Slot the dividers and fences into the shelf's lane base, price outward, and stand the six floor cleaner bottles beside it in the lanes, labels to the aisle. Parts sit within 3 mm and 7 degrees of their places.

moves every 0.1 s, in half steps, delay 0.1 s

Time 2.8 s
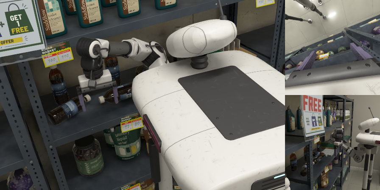C533 R444667495500600500404500470110e495649558

hold
B500499500
B501495501
B501490503
B502484505
B503479506
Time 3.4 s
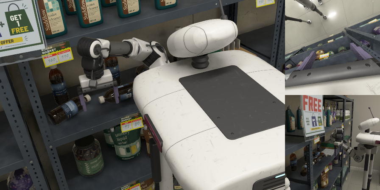C533 R446667496500600500405500470110e497649559

B504474508
B504469509
B504465510
B505462511
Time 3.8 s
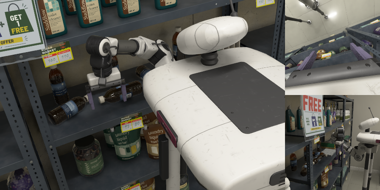C533 R454667499500600500405500468110e505649563

B506460512
B506458512
B506456512
B506454513
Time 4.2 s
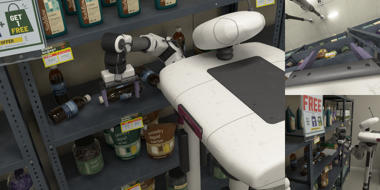C533 R467667503500600500406500465110e516649569

B506454514
B506454514
B506456513
B506457512
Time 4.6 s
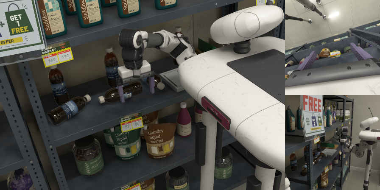C533 R482667508500600500408500461110e528649576

B506459511
B505462511
B505466510
B504470509
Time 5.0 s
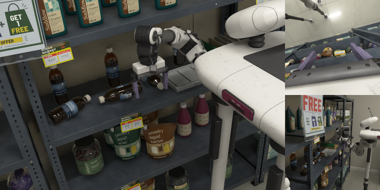C533 R494667513500600500409500458110e537649582

B504473508
B503478506
B502483505
B501489503
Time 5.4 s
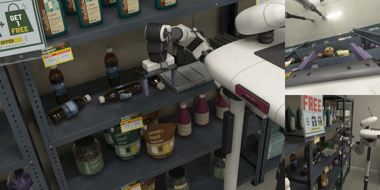C533 R502667516500600500410500456110e543649586

B501494502
hold
hold
hold
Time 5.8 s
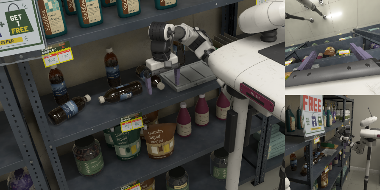C533 R503667517500600500410500456110e544649587

hold
hold
hold
R502502504500502500460
R513510523494514500460
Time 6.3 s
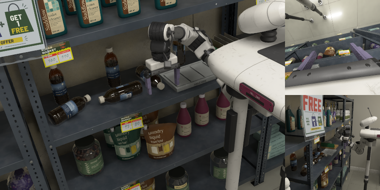C533 R503667517500600500410500456110e544649587

R526520545490528497460
R538530568484540497500
R546534579482548499460e615538564
R548538583482552501460e643532558
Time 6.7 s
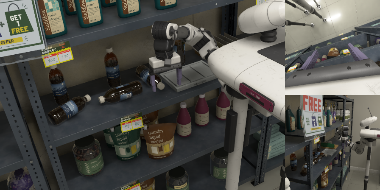C533 R509672527500600492403498476081e559656598

R549536585482552501460e650534544
R549536585484552503461e659532529
R547536587484552505500e655540516
R549536587486554507500e646554506
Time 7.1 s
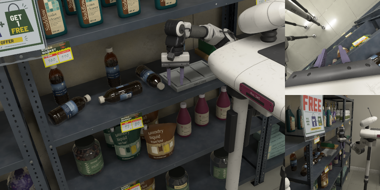C533 R519679544493598481401495513024e591663605

R549536589486554507500e632568497
R547534589488554507500
R547530591490552507500
R549528595491552510500
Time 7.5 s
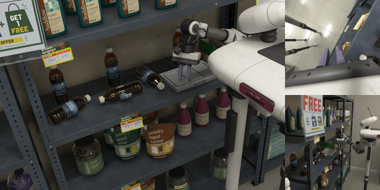C533 R528686562479595476413494550021e617677603

R549524599493554510500
R549520601493554510500
R546514603496552508500
R546510607496552508500
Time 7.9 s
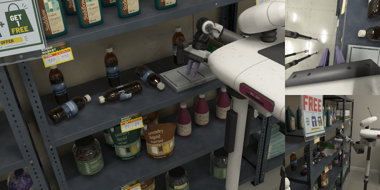C533 R538691582464591481438492578021e636688595

R546506611496552508500
R546502613496552508500
R544500615498550506500
R544496617498550506500
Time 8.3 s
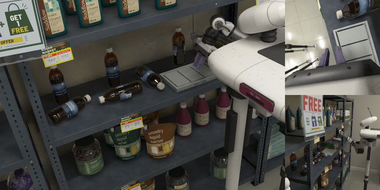C533 R547692605454589493471493595021e645692588

R544494617498550508500
R544492617498550508500
R546492617500550508500
R544492617502550508500
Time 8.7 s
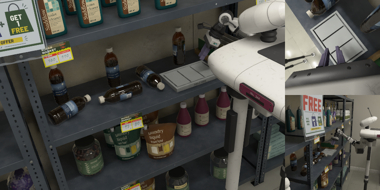C533 R556691629450586507506495600021e648692585

R546494617501550510500
R546494619501552510500
R546494619501552510500
R544498617503550510500
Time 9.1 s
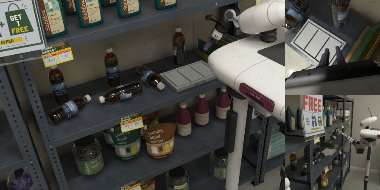C533 R566690653450583525541497591021e649690584

R546500617505550510500
R548502617507552510500
R546504617507552510500
R544506613509550511500
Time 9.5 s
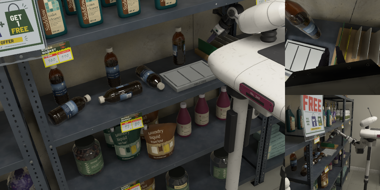C533 R576690676456578544570499571021e646689587

R542506606512546509500
R535504586510538507500
R525504561508528504500
R510500533506516502500
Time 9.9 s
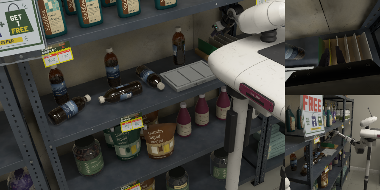C533 R584692696467573560588500548021e643688590

R501498512
hold
R498500500
hold
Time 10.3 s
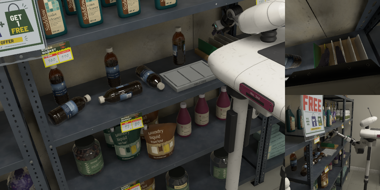C533 R585692699470572563590500544021e642688590

hold
hold
R496532502
R494566504500498500500
R496584504
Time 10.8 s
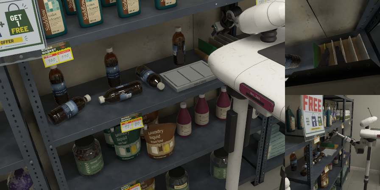C533 R584698699469572562590500544021e643692589

R500570504
R500542500
hold
hold
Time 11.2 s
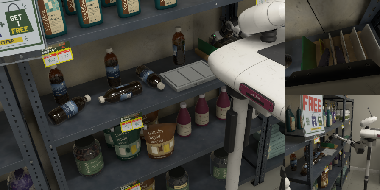C533 R584708699469572562589500545021e644697588

hold
R500500500500500500479
hold
hold
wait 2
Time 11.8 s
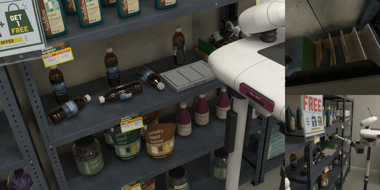C533 R584708699469572562589500545004e644697588

hold
hold
R500500500
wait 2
R500466500
R498430498
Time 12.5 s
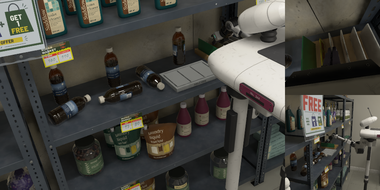C533 R584706699469572562590500544003e644696589

R493410488502500500500
R483416473504500500500
R471422450506498500500
R456426431506498500500e515474485
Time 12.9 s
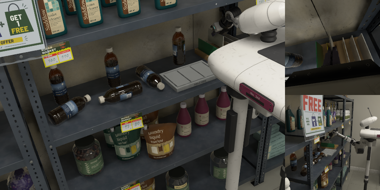C533 R581689694469570564589499545003e644687588

R441440413508500500500e519482481
R425456404506500500500e515484485
R417478397504500500500
R410496395
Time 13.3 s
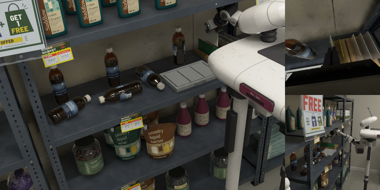C533 R568679675469567567589497545003e647683585

R403512397
R401520398498500502500
R399526400496500500500
R397528402494500500500
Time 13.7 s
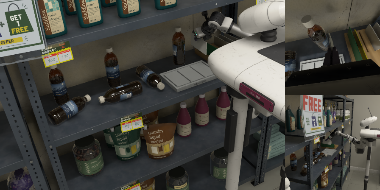C533 R548683654468567567590498544003e645680587

R395528406494500500500
R395528408494500500500
R393528408494500500500
R395530412494500500500
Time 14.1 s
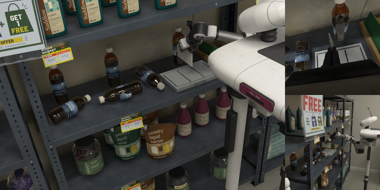C533 R527688635469570565590499544003e632673595

R408534425
R427536442496500500500
R456542464e455508522
R477544481
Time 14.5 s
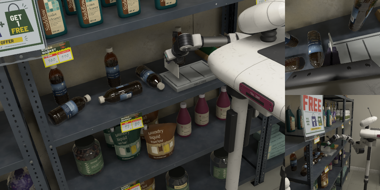C533 R512696622469572563590500544003e617670601

R492530494
hold
R500500500
hold
hold
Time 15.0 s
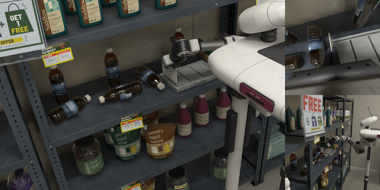C533 R511700621469572562590500544003e617672602

R500502500
R500508500500498500500
R500512500
R502512500
R500512498
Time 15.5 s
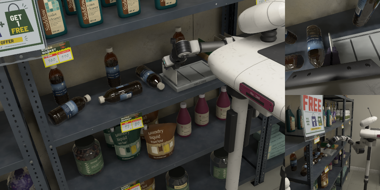C533 R511702621469572562589500545003e617674602

R500512498
R500512498
R500512500
R500512500
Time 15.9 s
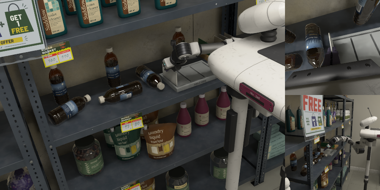C533 R511704621468572562589500545003e617675602

R500512500
R500514500
R500514498
R500512498
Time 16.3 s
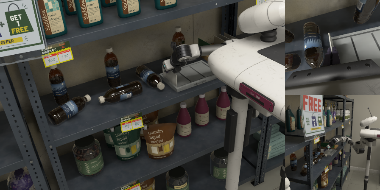C533 R511706621469571563589500545003e617676603

R500512498
R500512498
hold
hold
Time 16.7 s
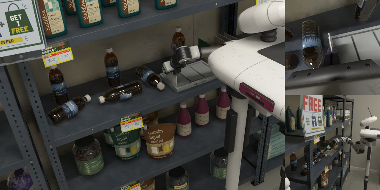C533 R511708621469571562589500545003e617677603

hold
R500502498498500500518
hold
hold
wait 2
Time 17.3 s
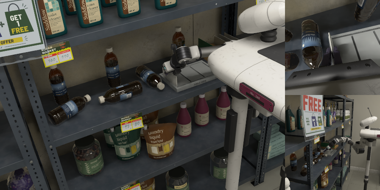C533 R511709621469572562589501545021e617677603

hold
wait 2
R500468500
R502440502
R510434509
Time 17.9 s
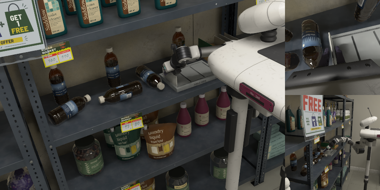C533 R511705621469572562589501545021e617674602

R521452519
R542466540
R561476561
R582484581
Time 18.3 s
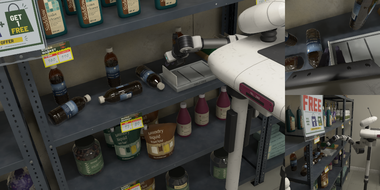C533 R517695627469572562589500545021e625674599

R593490591
R599492596
R599492596502500500500
R597494595
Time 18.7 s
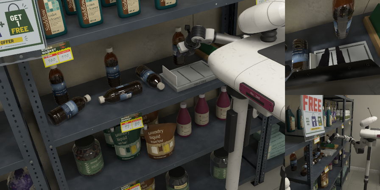C533 R535693645469572562589501545021e639680591

R597494595
R599496598
R599496596
R597500595
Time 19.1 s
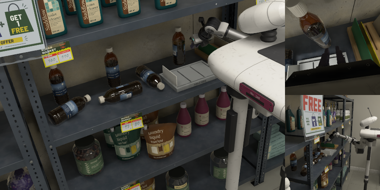C533 R555692665469572562589500545021e646685586

R597502595
R597506597500500500500
R595510597
R591516593
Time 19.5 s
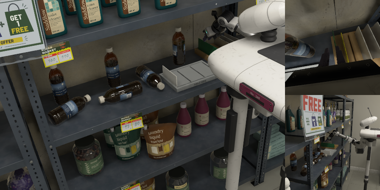C533 R575693685469572562589500545021e646688586

R583522587
R568522570500500500500
R547518551
R525508527
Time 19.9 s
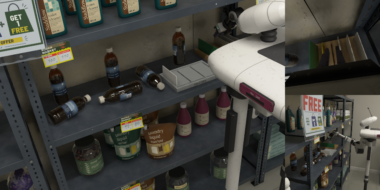C533 R590697701468572562589501545021e643689589

R507502510
hold
hold
hold
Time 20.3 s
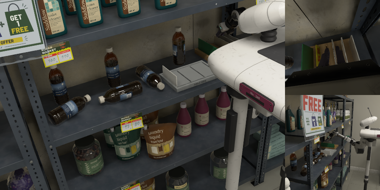C533 R592697704469572562589500545021e642689590

hold
R502524498
R504546498
R504556500
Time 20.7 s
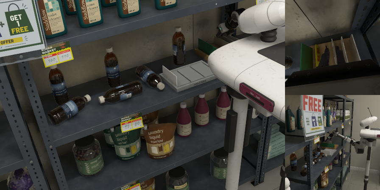C533 R593702703469572562589500545021e643692589

R500544500502500500500
R500526498
R500510500
hold
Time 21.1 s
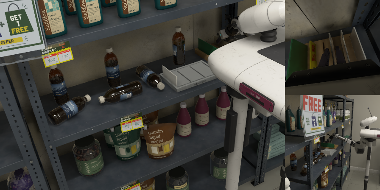C533 R593708703469571563589500545021e645696588

hold
R500500498500500500479
hold
R500500500
hold
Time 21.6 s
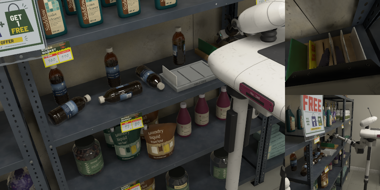C533 R593708703469571563589500545005e645696588

hold
hold
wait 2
R500466500
R498434500
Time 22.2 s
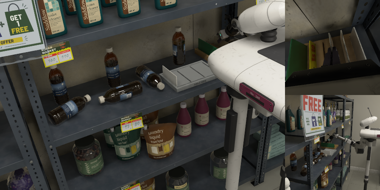C533 R593706703469572563590500545003e644695588

R496416496
R491426487
R477434473502500500500
R458442454
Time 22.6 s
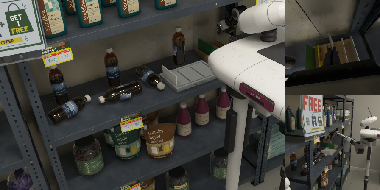C533 R591691701469571563589500545003e643686589

R440448431504500502500e517486485
R425454414504500502500e521490479
R415466405504500502500e517488483
R411476403e511484487
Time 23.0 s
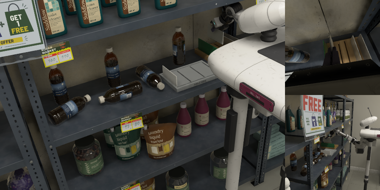C533 R577681685468569565590499544003e647683585

R409492401e506490492
R409506401500500502500e502490496
R411518401e498490500
R413528403498500500500e490490507
